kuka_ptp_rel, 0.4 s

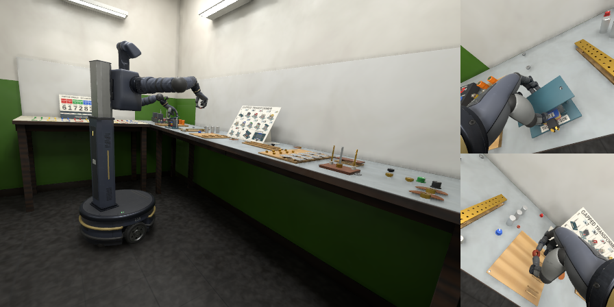R joints 105 90 -91 125 72 -74 45, 452 -394 1027, 0 0 -100, 99 -14 0, 5, tips 18 31 106, 18 59 108, 6 44 68, -10 41 61, -22 40 55. L joints 56 37 -55 106 46 -73 51, 583 93 923, 1 -24 -97, -99 16 -5, 53, tips 15 -13 124, 24 -81 125, 6 -81 125, -10 -41 63, -21 -40 56. Torso joints 653. Base. Camera -800 -1587 1025, 80 56 -19, 58 -81 8

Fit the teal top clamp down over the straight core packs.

R: PTP_REL {A1 0.01, A2 0.06, A3 0.00, A4 0.03, A5 0.01, A6 0.01, A7 -0.02}
R: GRIP(2.1)
L: PTP_REL {A1 1.33, A2 -0.80, A3 -0.70, A4 -0.39, A5 -0.13, A6 -2.18, A7 -0.24}
L: GRIP(37.6)
L: SET_ring({ring_x 0.1, ring_y -0.3, ring_z -3.2})
L: SET_little({little_x -0.7, little_y -0.6, little_z -3.1})
